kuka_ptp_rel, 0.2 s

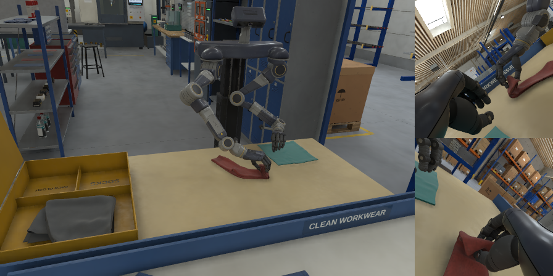R joints 34 75 -134 66 36 31 39, 537 -55 40, 19 44 -88, 36 80 48, 13, tips 15 33 125, 21 61 125, 4 61 126, -13 62 122, -28 63 109. L joints 81 -46 -26 102 69 -79 -119, 395 75 71, 65 -36 -67, -58 33 -74, 12, tips 15 -33 124, 21 -60 125, 4 -60 125, -13 -61 122, -28 -63 109. Torso joints 632. Base. Camera 1727 -749 809, -87 28 -41, 29 96 4

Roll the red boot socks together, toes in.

R: PTP_REL {A1 -2.77, A2 4.14, A3 -2.23, A4 1.88, A5 0.17, A6 -3.97, A7 4.27}
R: GRIP(20.5)
R: SET_thumb({thumb_x 0.1, thumb_y -0.8, thumb_z -1.5})
R: SET_index({index_x 0.0, index_y 2.6, index_z -0.8})
R: SET_middle({middle_x 0.0, middle_y 3.3, middle_z -0.3})
R: SET_ring({ring_x 0.0, ring_y 3.1, ring_z 0.0})
R: SET_little({little_x 0.0, little_y 2.6, little_z 0.0})
L: GRIP(11.8)
